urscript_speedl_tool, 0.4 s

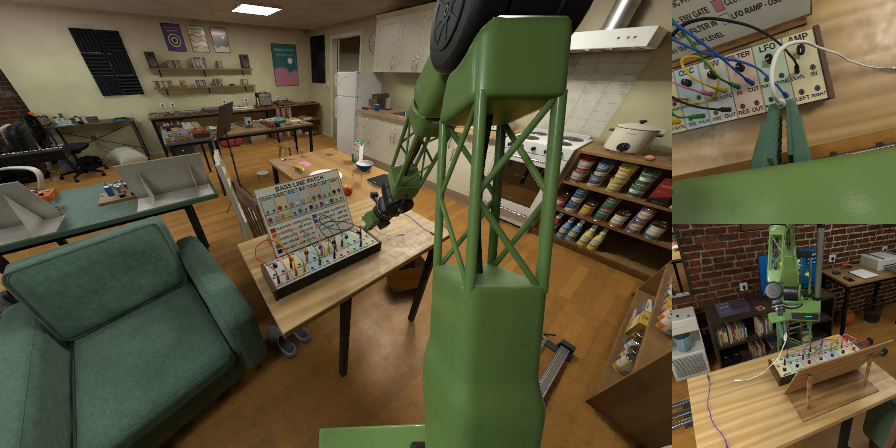R 124 529 727, -27 85 45, 84 -2 54, 8. Base. Head -2 35. Camera 1493, 0 57 82, 100 0 0

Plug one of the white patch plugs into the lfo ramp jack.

speedl(in_tool([-0.067, -0.068, 0.056, 0.04, 0.11, 0.01]), a=5)
rq_move(255)
set_base([0.000, 0.000, 0.000])
set_head([0.00, 0.00])
